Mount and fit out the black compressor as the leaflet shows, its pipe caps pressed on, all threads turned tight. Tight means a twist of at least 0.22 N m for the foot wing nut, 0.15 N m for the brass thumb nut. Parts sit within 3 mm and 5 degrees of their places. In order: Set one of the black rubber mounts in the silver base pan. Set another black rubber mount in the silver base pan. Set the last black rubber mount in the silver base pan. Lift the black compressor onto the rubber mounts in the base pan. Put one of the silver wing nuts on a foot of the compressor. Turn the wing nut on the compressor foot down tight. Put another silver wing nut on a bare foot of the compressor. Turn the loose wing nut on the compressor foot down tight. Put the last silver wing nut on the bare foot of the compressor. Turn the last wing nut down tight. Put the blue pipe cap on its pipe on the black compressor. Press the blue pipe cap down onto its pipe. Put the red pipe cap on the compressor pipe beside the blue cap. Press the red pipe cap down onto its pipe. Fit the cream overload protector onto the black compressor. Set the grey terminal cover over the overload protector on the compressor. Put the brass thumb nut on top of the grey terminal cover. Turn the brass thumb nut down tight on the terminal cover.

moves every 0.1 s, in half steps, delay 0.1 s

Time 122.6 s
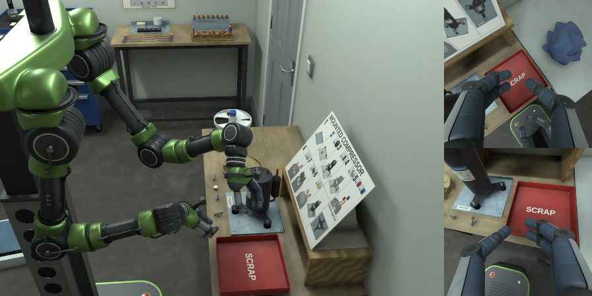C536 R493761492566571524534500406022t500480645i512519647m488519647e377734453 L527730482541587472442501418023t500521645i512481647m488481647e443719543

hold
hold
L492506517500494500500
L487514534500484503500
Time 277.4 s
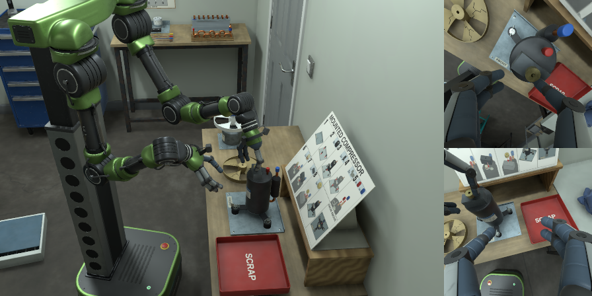C536 R499731520571570494491500400075t500453645i512546647m488546647e392737540 L527740553501600500556500417049t500536646i512470646m488469646e454720616

L506500552t500496499
L529500546t500495499
L552498529
L555498502
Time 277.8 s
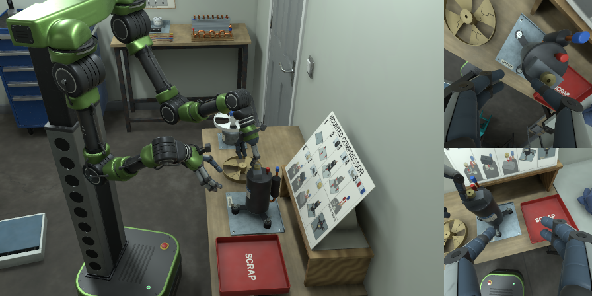C536 R498731520571570494491500400075t500453645i512546647m488546647e392737540 L528740560501600500556500417043t500530645i512470646m488469646e454722619

L543498474
L522498455t500504501
L494498448t500505501
L469498455t500506501
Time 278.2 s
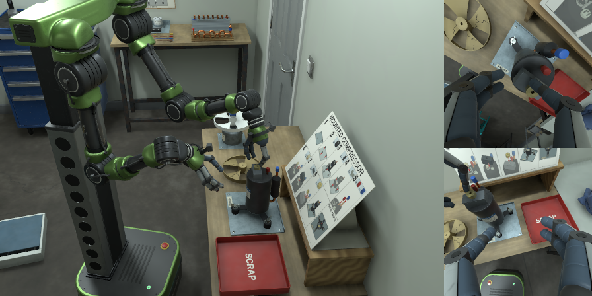C536 R499731521570571494491500400075t500453645i512546647m488546647e393737540 L536740556501600501557500418043t500530645i512470646m488469646e459717616

L448498474
L442498501
L454498529
L475500548t500497500
